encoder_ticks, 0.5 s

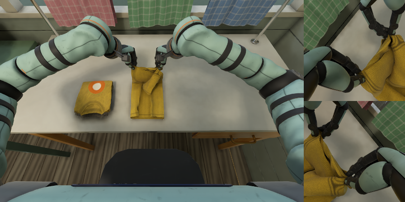R joints 66 40 -48 112 81 -99 87, 491 -31 972, -10 12 -99, 94 35 -5, 0, tips 15 36 103, 18 48 105, 3 47 105. L joints 64 49 -47 116 84 -93 82, 489 79 973, -10 -13 -99, -93 35 5, 0, tips 17 -37 103, 18 -49 106, 4 -44 104. Torso joints 243. Base. Head 0 54. Camera 129 0 1350, 47 0 -88, 0 -100 0
2796,2500,1503,3320,2968,923,3038,0,15,36,103,18,48,105,3,47,105,2772,2608,1513,3365,2999,992,2981,0,17,-37,103,18,-49,106,4,-44,104,243,0,0,2048,2048,2667

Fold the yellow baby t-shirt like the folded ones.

2772,2533,1473,3467,2974,879,3150,0,15,47,99,17,37,102,4,41,103,2739,2647,1497,3510,2993,959,3081,0,15,-48,98,17,-37,101,3,-42,103,243,0,0,2048,2049,2666
